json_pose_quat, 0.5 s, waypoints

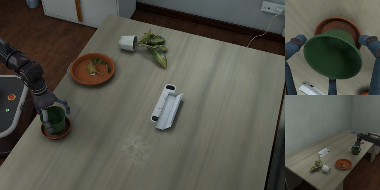R 643 -465 74, 21 -16 -96, -4 98 -18, 114, tips 0 -66 146, 56 32 146, -56 33 147. Camera 1061 -1453 1389, -3 65 -76, 100 4 0
{"arm": {"position": [0.643, -0.465, 0.074], "rotation": [0.104, -0.030, 0.990, -0.086], "gripper": 0.114, "thumb": [0.000, -0.066, 0.146], "index": [0.056, 0.032, 0.146], "middle": [-0.056, 0.033, 0.147]}}

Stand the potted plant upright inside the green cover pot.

{"arm": {"position": [0.643, -0.465, 0.098], "gripper": 0.115}}
